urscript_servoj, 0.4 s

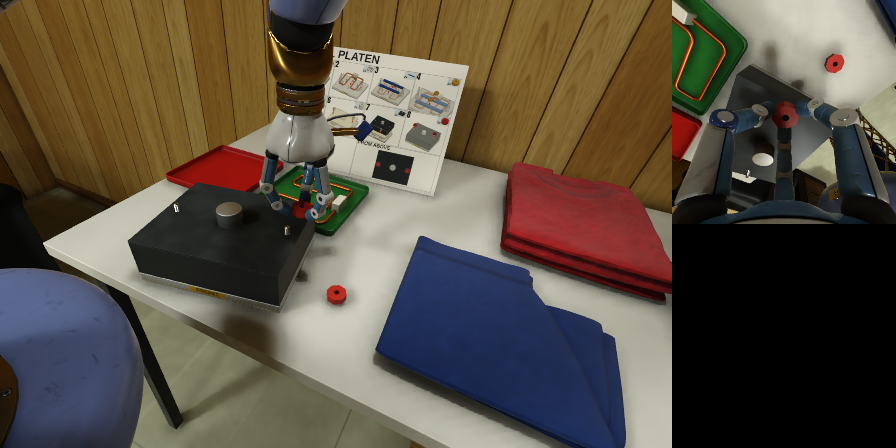R joints 58 57 71 112 -64 63 -149, 487 -56 125, 1 0 -100, -98 -19 -1, 24, tips 0 -19 146, 20 11 146, -16 10 146. Torso joints 578. Camera 109 -271 416, 74 30 -60, 42 -90 7
servoj([1.0111, 1.0017, 1.2354, 1.9514, -1.1117, 1.0913, -2.6005])
rq_move(211)
set_thumb([0.000, -0.019, 0.146])
set_index([0.020, 0.011, 0.146])
set_middle([-0.016, 0.010, 0.146])
set_torso([0.578])

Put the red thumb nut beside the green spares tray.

servoj([0.8926, 1.0061, 1.0854, 1.6678, -0.9924, 1.1028, -1.9702])
rq_move(238)
set_thumb([0.000, -0.005, 0.139])
set_index([0.000, 0.000, 0.136])
set_middle([0.000, 0.000, 0.137])
set_torso([0.577])
